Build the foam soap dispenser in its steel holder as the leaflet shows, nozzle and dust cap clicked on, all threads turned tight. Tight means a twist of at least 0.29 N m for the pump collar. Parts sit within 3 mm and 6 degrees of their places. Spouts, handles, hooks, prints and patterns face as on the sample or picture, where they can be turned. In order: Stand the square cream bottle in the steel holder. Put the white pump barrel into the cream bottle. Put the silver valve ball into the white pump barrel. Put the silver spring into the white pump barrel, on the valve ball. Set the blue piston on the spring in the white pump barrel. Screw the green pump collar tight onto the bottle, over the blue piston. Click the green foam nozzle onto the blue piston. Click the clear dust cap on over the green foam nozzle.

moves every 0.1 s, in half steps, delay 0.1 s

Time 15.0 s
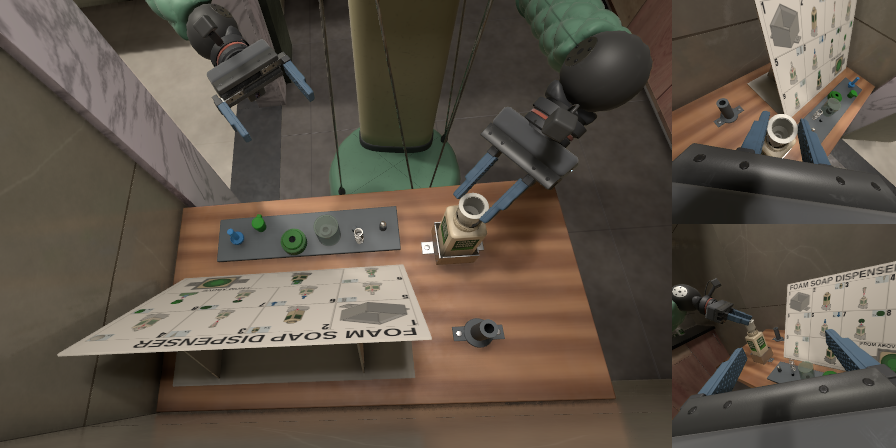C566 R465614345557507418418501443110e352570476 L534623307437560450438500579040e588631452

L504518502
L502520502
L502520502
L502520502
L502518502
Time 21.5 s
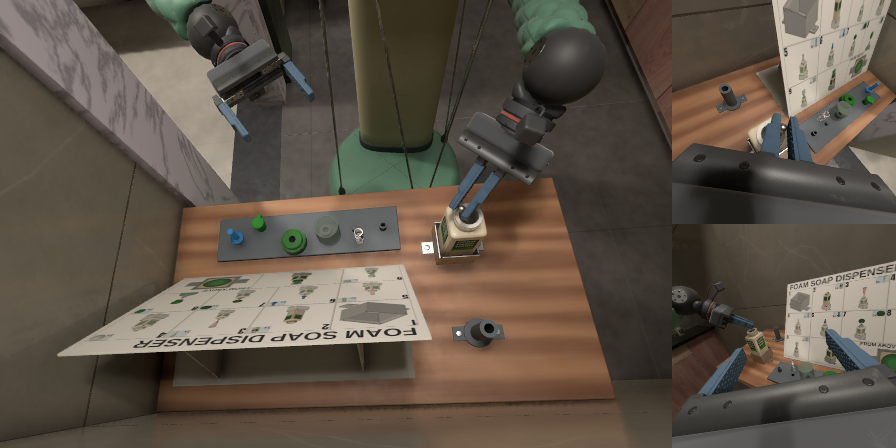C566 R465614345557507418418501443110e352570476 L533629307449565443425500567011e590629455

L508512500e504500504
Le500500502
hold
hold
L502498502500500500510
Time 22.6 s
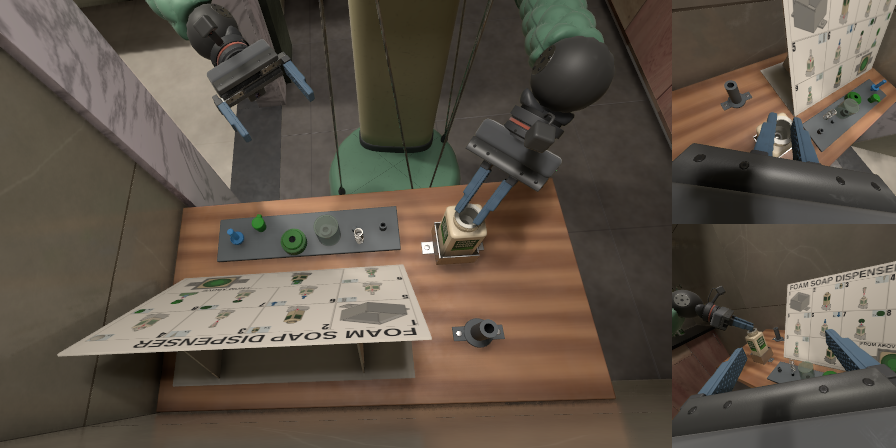C566 R465614345557507418418501443110e352570476 L535630307449565443425500567021e590629456

L451478543498506502500e479494527
L429496554498510502517e481490535
L418524558498514502500e487488536
L413550546498518504500
L415566524498520504500
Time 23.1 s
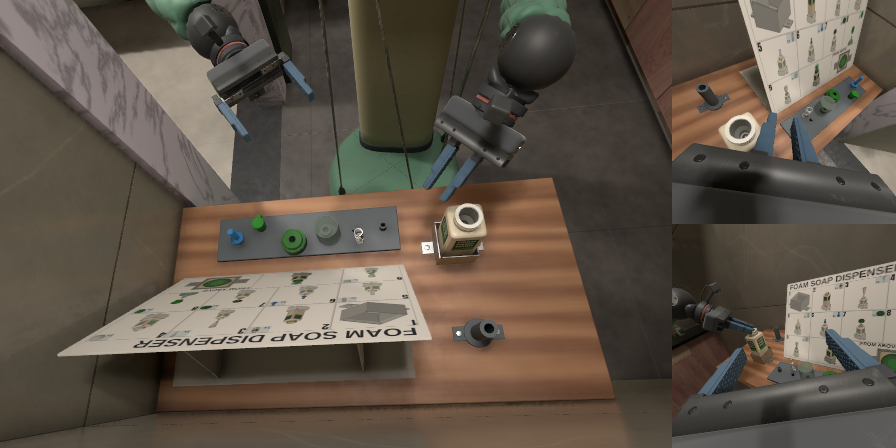C566 R465614345557507418418501443110e352570476 L518631319444563447431500572032e587627464

L420570502498518504500
L428570486498516502500e495514460
L441560480498512502500
L457542479498508502500
L474526487
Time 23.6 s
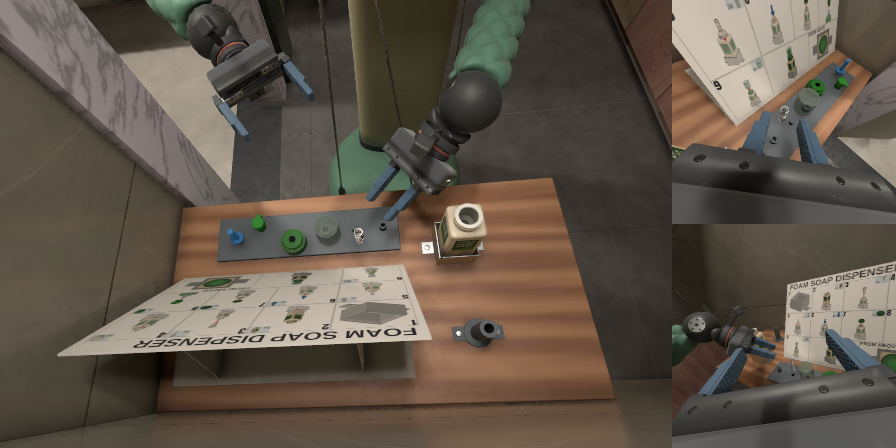C566 R465614345557507418418501443110e352570476 L500648317436561454441500581038e585629456

L486512492
L496504498
hold
hold
hold
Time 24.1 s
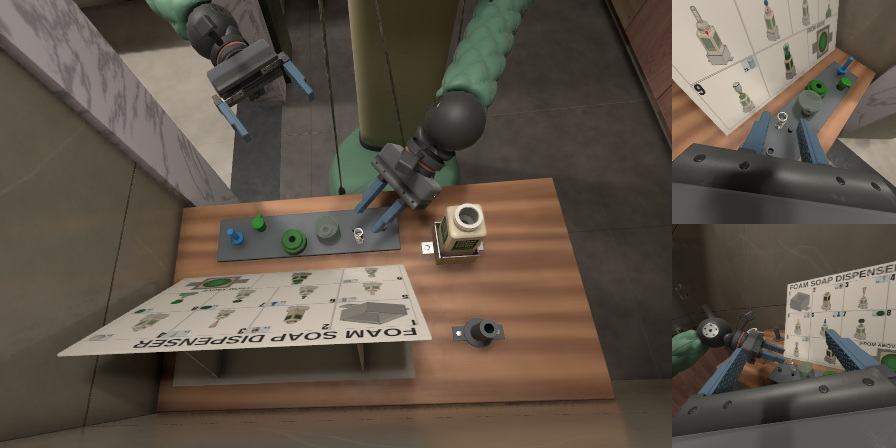C566 R465614345557507418418501443110e352570476 L496651315435561454442500582038e584630454

hold
L494506494
L484516488
L480522487
L480520487
L486514488
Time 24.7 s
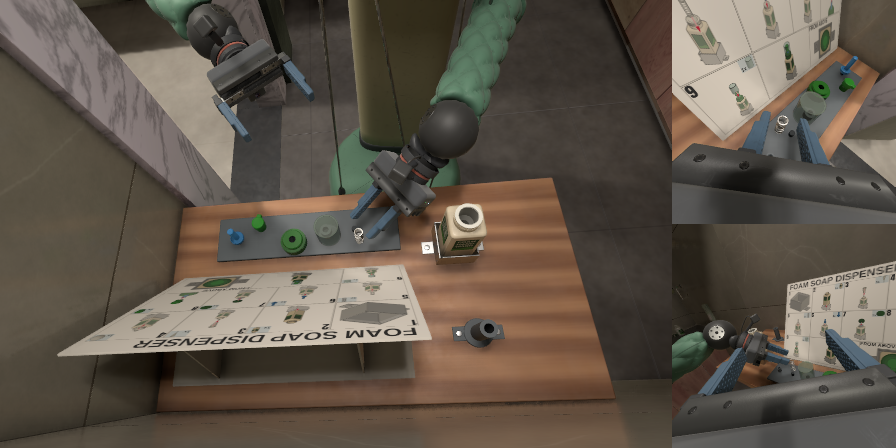C566 R465614345557507418418501443110e352570476 L493655313435561454442500582038e580631451

L490508492
L496504498
hold
hold
L502498502500500500476
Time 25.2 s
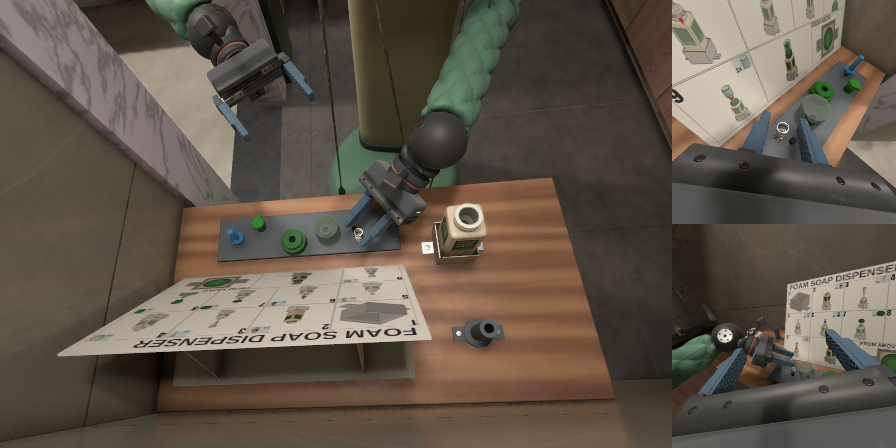C566 R465614345557507418418501443110e352570476 L491657311435561454442500582038e579631450

hold
hold
hold
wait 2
L502482502e502502494
L504462502
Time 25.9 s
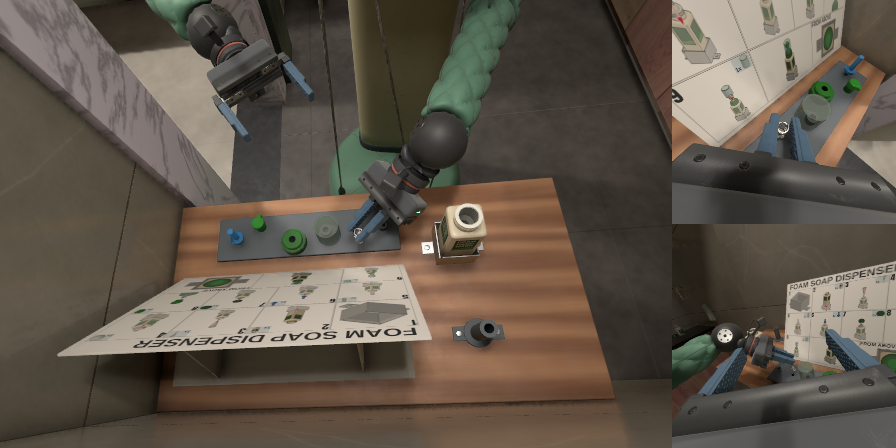C566 R465614345557507418418501443110e352570476 L491657311435561454442500582016e579631450

L506436502500498500500
L508418502500494500500e476498503
L516406504500490500500e488500502
L526402507500488500500e494500504
L542406511500486500500e506498506
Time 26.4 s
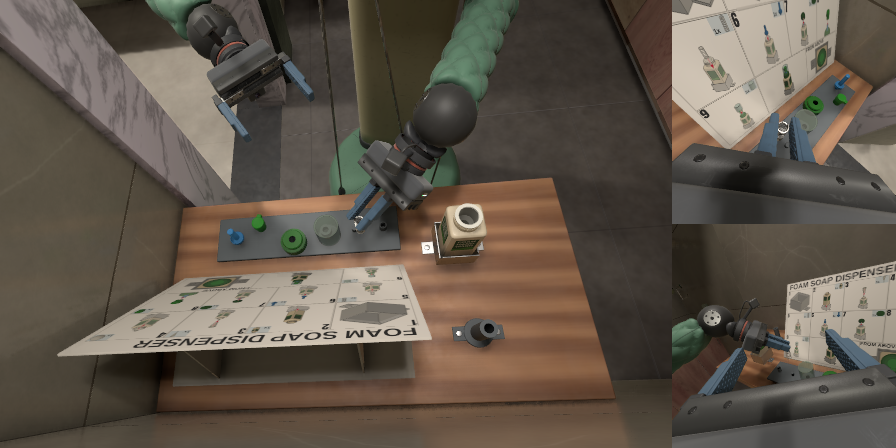C566 R465614345557507418418501443110e352570476 L493638311438561451438500579016e577631451

L556410513500486502500e506496514
L574424514500486502500e503492526
L584440516500486500500e487488538
L586458512500486500500e497488536
L580474508500488500500e491488534
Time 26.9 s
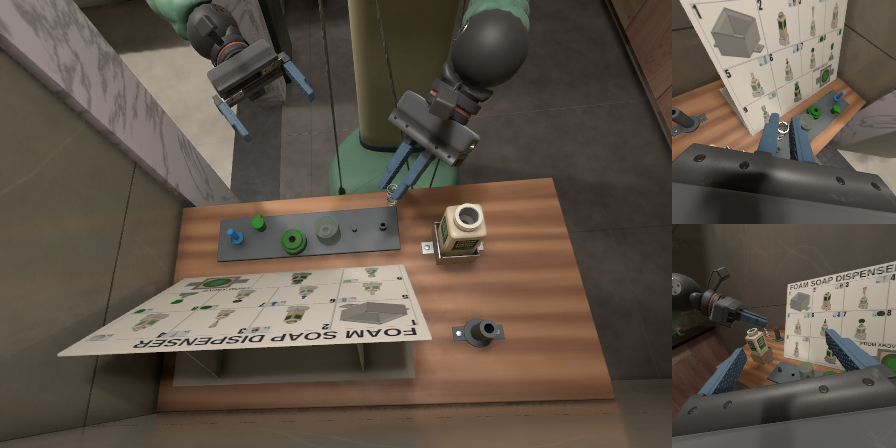C566 R465613345557507418418501443110e352570476 L510619315444561444429500570016e578629458

L568486500500492500500e495494522
L552492497
L536496493
L524494493498498500500
L512496498
